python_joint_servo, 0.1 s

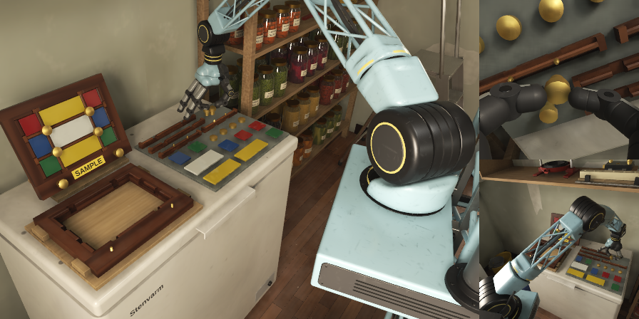R joints 48 59 16 75 -17 48 -78, 701 -504 928, 2 2 -100, 64 77 2, 20, tips 0 -24 158, 30 108 169, 0 19 160, -30 108 169. Torso joints 619. Base. Camera 141 690 1649, 28 -76 -58, -93 -37 4
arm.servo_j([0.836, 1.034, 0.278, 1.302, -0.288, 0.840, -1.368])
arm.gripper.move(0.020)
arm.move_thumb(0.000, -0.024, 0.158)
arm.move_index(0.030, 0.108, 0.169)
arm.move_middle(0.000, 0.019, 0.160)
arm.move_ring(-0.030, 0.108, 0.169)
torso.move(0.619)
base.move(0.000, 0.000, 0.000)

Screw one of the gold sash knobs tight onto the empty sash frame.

arm.servo_j([0.819, 0.957, 0.327, 1.458, -0.346, 0.789, -1.492])
arm.gripper.move(0.005)
arm.move_thumb(0.000, -0.016, 0.154)
arm.move_index(0.030, 0.105, 0.171)
arm.move_middle(0.000, 0.007, 0.154)
arm.move_ring(-0.030, 0.105, 0.171)
